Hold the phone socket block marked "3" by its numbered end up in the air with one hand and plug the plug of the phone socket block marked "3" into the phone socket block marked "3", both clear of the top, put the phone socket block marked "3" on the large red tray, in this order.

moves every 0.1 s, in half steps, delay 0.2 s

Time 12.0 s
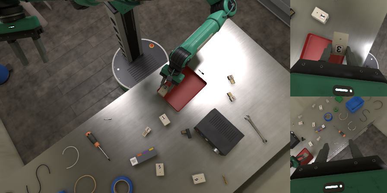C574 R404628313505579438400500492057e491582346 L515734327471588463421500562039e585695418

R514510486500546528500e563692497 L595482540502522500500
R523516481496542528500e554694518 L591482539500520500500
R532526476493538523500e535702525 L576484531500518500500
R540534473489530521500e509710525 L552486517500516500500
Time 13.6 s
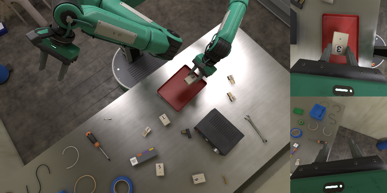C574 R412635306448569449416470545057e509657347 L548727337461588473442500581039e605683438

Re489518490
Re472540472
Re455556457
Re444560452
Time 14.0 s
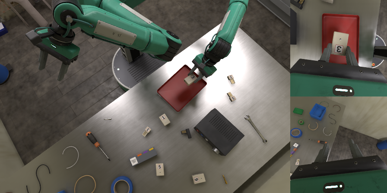C574 R412635306448569449416470545057e508658346 L548727337461588472442500581039e605683438

Re440560451
R498500502e434556452
Re435550457
Re457532474
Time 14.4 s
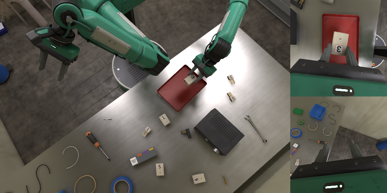C574 R412635306448569450416470546057e497669336 L548727337462588472442500581039e605683438

R498500502
hold
hold
hold
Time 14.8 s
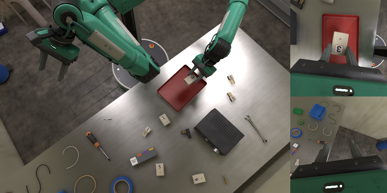C574 R412635306448569450416470546057e488676330 L547727337462588473442500581039e605683438

R515502508499504506500e522522533
R534508517496510514500e528552562
R561518525492518517500e520592590
R577530527487522518500e501616607
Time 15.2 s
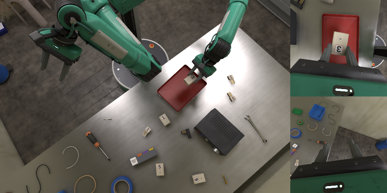C574 R414636307445567450418468547057e490677332 L547727337462588473442500581039e605683438

R580548521484520514500e485622619
R575562514482516510500e452620600
R568574505481512503500e423612574
R561584498482510498500e409600556
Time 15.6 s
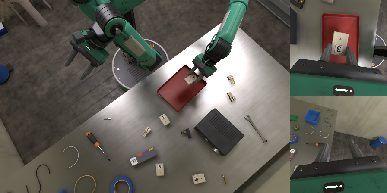C574 R430643311431555453430465562057e491698353 L548727337461588472442500581039e605683438

R555590494485506494500e414582551
R554592489487504492500e419566547
R553592485489502490500e425554542
R549594481489500490500e439540546
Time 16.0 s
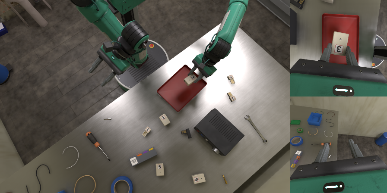C574 R443661311428549451434473570057e474719366 L548727337462588473442500581039e605683438

R548594474491498489500e450534541
R547594470494496487500e460524539
R547592466496494487500e473516537
R546592462498494488500e485512536
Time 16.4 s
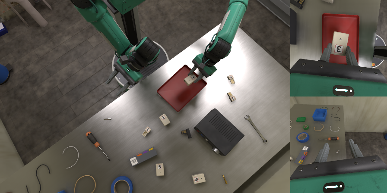C574 R454680306431550447432483572057e461728376 L548727337462588472442500581039e605683438

R546590460500492486500e481510518
R544590458502490484500e483508508
R543590453504490482500e493504507
R545590452507490481500e505498507
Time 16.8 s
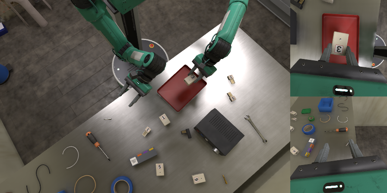C574 R464700298439555443428491569057e456731383 L548727337461588472442500581039e605683438

R547588452509490479500e509496495
R549586452513490480500e505496480
R549584452515492478500e516492474
R553582453519492476500e524486471
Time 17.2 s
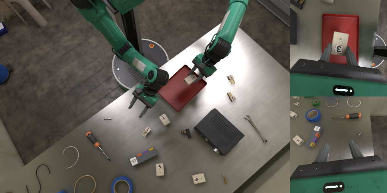C574 R474719288450566443423497564057e455732384 L548727337462588472442500581039e605683438

R560578460523494477500e528482461
R561568468525496477500e534478458
R549550479523498481500e535480465
R536530489518498488500e521484469
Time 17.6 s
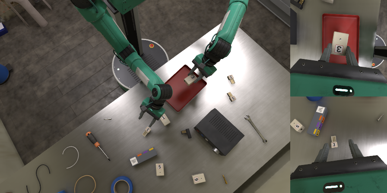C574 R486737279463580452421500561057e459730379 L548727337462588472442500581039e605683438

R519510495509498493500e505492477
R504500499
hold
hold
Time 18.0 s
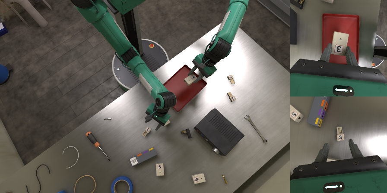C574 R493743277470587461420500560057e463727373 L548727337461588472442500581039e605683438

R493514495500502500488
R485530490500504500500
R480544487500504500500
R478550485500504500500
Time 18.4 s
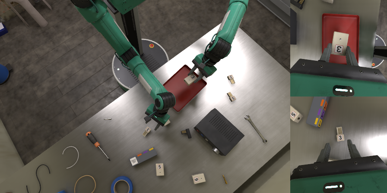C574 R492745276470587461421500561044e462727373 L548727337461588472442500581039e605683438

R482548487e485504492
R487540490e485502492
R491530493e491502495
R495520495e497500495
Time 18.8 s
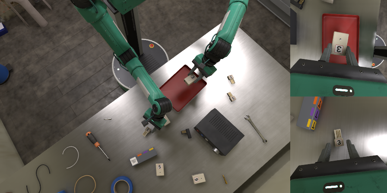C574 R488755273469587462422499563045e460728373 L548727337462588472442500581039e605683438

hold
hold
hold
R500498502500500500460
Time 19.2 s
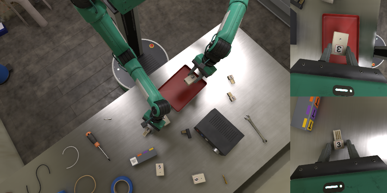C574 R487759272469587462422500563045e458728372 L548727337461588473442500581039e605683438

R500498502500500500460
R498498502500500500466
hold
hold
hold
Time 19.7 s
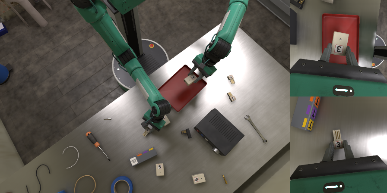C574 R487759272469587462422499563027e458728372 L548727337461588473442500581039e605683438

R500478500
R500454502
R501430504496498499500e510494489
R503420505490494499500e501498494
R507428509478482501500e482510514
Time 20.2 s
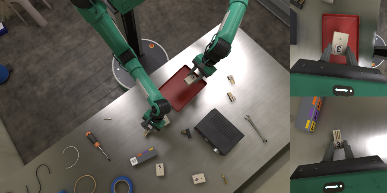C574 R487755272469587462422500563027e459728372 L548727337461588473442500581039e605683438

R514444514465472501500e459522537
R518456517458468500500e441530546
R518460517456466500500
R518466517456464500500
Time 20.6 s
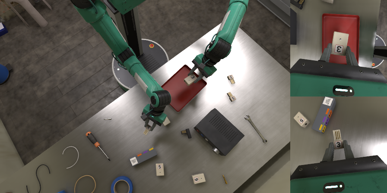C574 R489740274474580446415508553027e455730375 L548727337461588473442500581039e605683438

R520470519454464500500
R519474521456464498500
R519476523456464498500
R517478523458462496500e397506514
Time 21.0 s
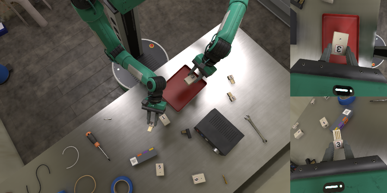C574 R493733277491558419405521525027e440735385 L548727337461588472442500581039e605683438

R513480522458460494500e394500505
R509480519460460494500e395494500
R510480518462458495500e404488495
R510482516464456495500e409482485
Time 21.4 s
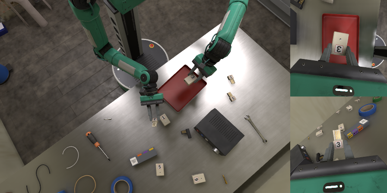C574 R497728281516531406404525492027e419737389 L548727337461588472442500581039e605683438

R510484516468454496500e416480480
R514486518472452498500
R515488520475450503500
R519492523479448507500
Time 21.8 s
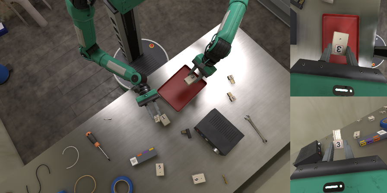C574 R499724284545506411412522457027e400734387 L548727337462588472442500581039e605683438

R521498525482446510500
R523502525486446512500
R523504525488448516500
R520504527489448521500
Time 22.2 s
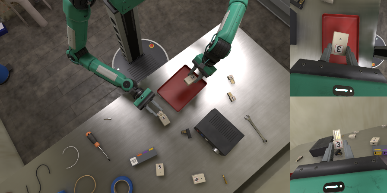C574 R504722289574496433434510426027e386727377 L547727337462588472442500581039e605683438

R516508527491450523500
R513508524492450527500
R509506523494452529500
R505504525494454531500
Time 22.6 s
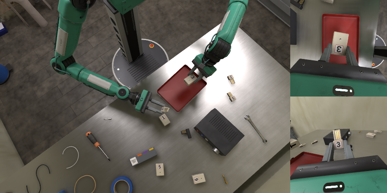C574 R509724294594504465465496406027e374713355 L547727337462588473442500581039e605683438

R504502529494454531500
R507502533495456536500e521406408
R511502538495458538500e535422420
R517504541494462542500e548436428
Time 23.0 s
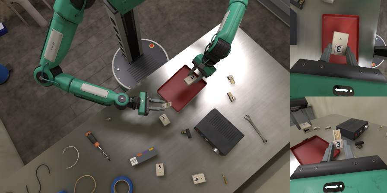C574 R511725300597523498500488401027e371691331 L547727337462588473442500581039e605683438

R521506541492466545500
R523506540489470547500
R523504538487472549500
R525500536485476548500
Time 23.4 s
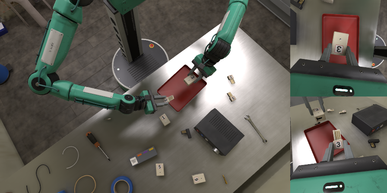C574 R514727308584551522531489406027e380677316 L547727337462588473442500581039e605683438

R523496536483478548500
R523492538486480544500
R524490542491482537500
R529492540495490522500
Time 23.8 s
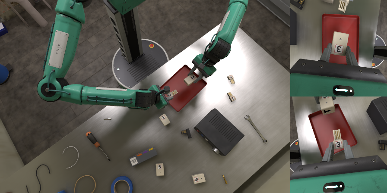C574 R519728315556578528550495414027e396672307 L547727337462588473442500581039e605683438

R534496533
R529498524
R520498517e525500497
R511498512
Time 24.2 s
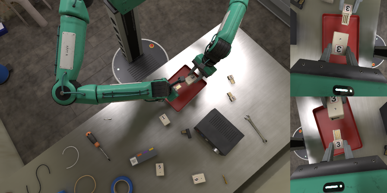C574 R525726322539588528557501418027e410671303 L548727337462588473442500581039e605683438

hold
hold
hold
hold
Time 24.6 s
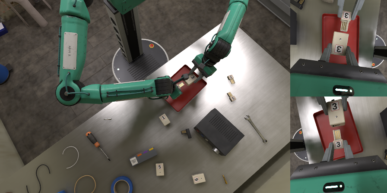C574 R528727325540587528557501418027e413671303 L548727337462588473442500581039e605683438

hold
hold
R500496502
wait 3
R504490503
R508484503498500500500
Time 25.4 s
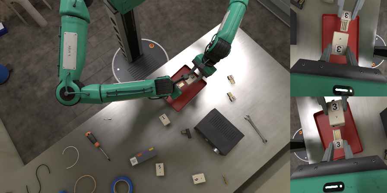C574 R528726325540587528557500418027e413671303 L547727337462588473442500581039e605683438

R510486503
R507494505
R505498507
R505498507
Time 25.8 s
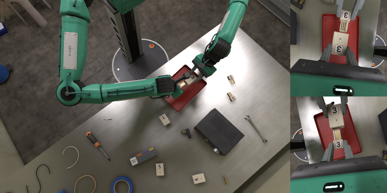C574 R530724325540587528557500418027e415670303 L548727337462588473442500581039e605683438

R507498507
R509498507
R511498512
R514498514
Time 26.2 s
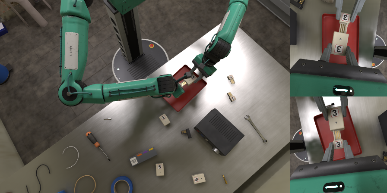C574 R531724326540587528557500418027e416671303 L548727337462588473442500581039e605683438

R518498517
R522498517
R525496522
R527498522
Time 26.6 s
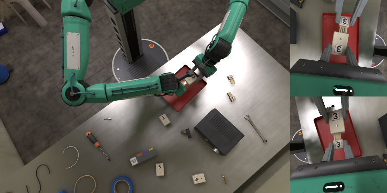C574 R534724327539588527557500418027e419671303 L548727338462588473442500581039e606683438

R527496524
R527496524
hold
hold
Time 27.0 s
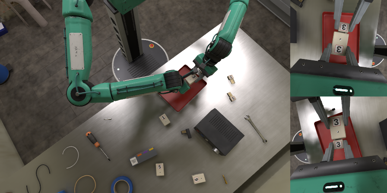C574 R538724330539588527557500418027e424672303 L549727338462589473442500581039e606683438

R501496506
R492496499
R486498496
R487498494
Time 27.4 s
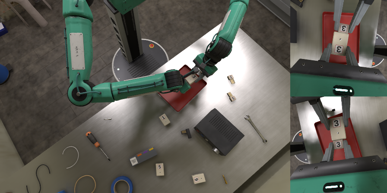C574 R538724330539588527557500418027e424672303 L549727338462589473442500581039e606683438

R492498497
R498498500
R500498502
R500498502
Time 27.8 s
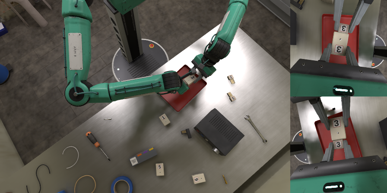C574 R536724329540588527557500418027e422672303 L547727337462588473442500581039e605683437

hold
hold
R498498500500500498523
hold
hold
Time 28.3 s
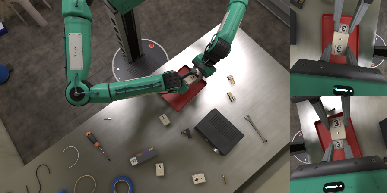C574 R536724330540588527557500418027e422672303 L547727337462588473442500581039e605683437

hold
R498498502
R487494494e492490497
R474490484
R459486474500500500500
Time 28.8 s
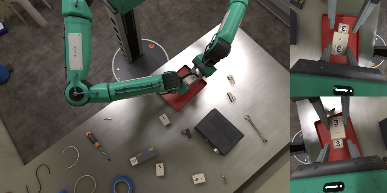C574 R536724329540587528557499418050e421672303 L548727337462588473442500581039e605683438

R448484467 L498500502500498500500
R442482464 L495504505500488500500
R446482464 L491512509500474500500
R457486474 L488522512500458500500
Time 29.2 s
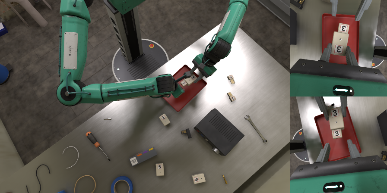C574 R529722324540587528557499418050e413669302 L548727337462588472442500581039e605683438

R470490484 L486528516498448502500
R485494492 L485534518498444502500
L487542520498446500500
L490560517500456500500
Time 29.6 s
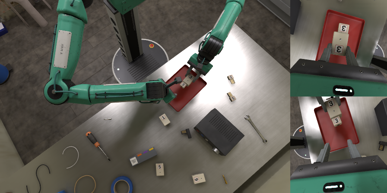C574 R519719318540587528557499418050e404667303 L545732339470588463422500562039e604688442

L492574511500470500500
L497580506500484500500
L497574504
L499556504
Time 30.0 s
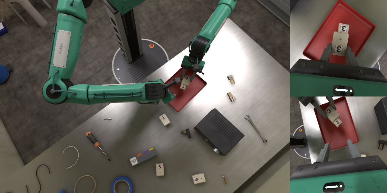C574 R519719317540587528558499418050e403666303 L543744342483588456406500535039e599697446

L502536502
L500520502
L500512502
hold
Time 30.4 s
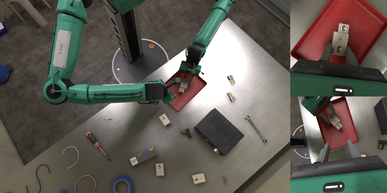C574 R519719317540587528557499418050e403666303 L543757342485588455405500533039e596702448

hold
hold
hold
L499506504500500500523
hold
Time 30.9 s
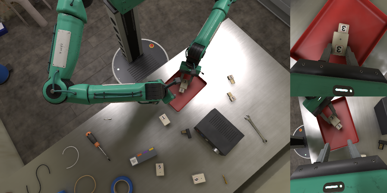C574 R519719317540587528557499418050e404666303 L543758342484588455405500533039e596702448

hold
hold
L500494502
L501478506
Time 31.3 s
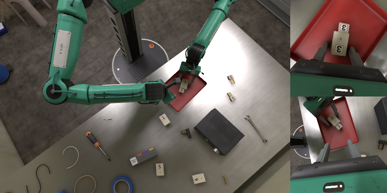C574 R519719317540587528557500418050e404667303 L543759342484588455405500533062e595703449

L502456512
L505432519
L507418521
L507410523
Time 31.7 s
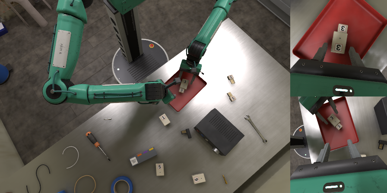C574 R519719317540587528557499418050e403666303 L543753344484588455405500533062e597701449

L507414523
L505430519
L504452513
L501474508
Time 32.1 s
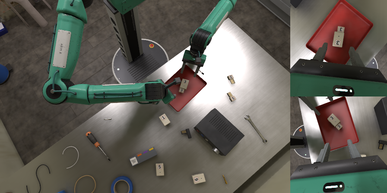C574 R519719317540587528557499418050e403666303 L545735348484588455405500533062e602695451

hold
L500498502
hold
hold
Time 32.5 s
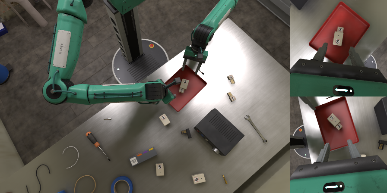C574 R519719317540587528557499418050e403666303 L545730349484588455405500533062e604693451

hold
L499498504
hold
hold
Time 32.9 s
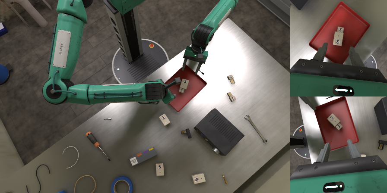C574 R519719317540587528557499418050e403666303 L545730349484588455405500533062e604693451

hold
hold
hold
hold
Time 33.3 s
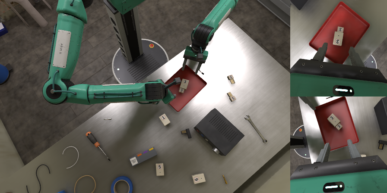C574 R519719317540587528558499418050e403666303 L545730349484588455405500533062e604693451

done
